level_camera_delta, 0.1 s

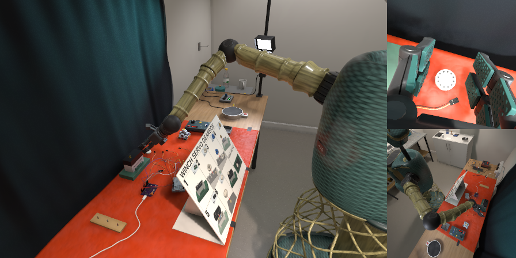R -285 649 976, -69 68 27, 36 0 93, 54. Base. Camera 701, -2 50 87, 100 5 0

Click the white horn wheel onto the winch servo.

R500516500500500500492 B500500500
